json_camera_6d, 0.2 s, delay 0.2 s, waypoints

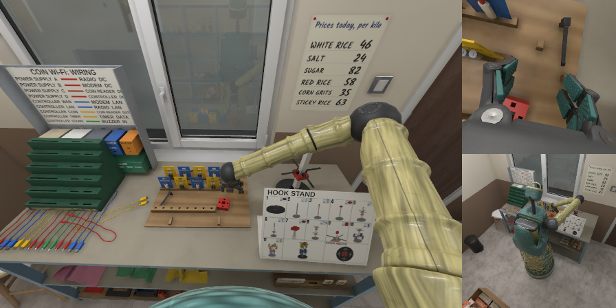R 4 179 899, 3 44 90, 99 8 -8, 78. Base. Camera 773, 0 -78 -63
{"arm": {"position": [0.004, 0.179, 0.899], "rotation": [0.111, -0.893, 0.437, 0.993, 0.085, -0.079], "gripper": 0.078}, "base": [0.000, 0.000, 0.000]}

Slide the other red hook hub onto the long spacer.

{"arm": {"position": [-0.016, 0.198, 0.876], "rotation": [0.111, -0.893, 0.437, 0.993, 0.085, -0.079], "gripper": 0.078}, "base": [0.000, 0.000, 0.000]}
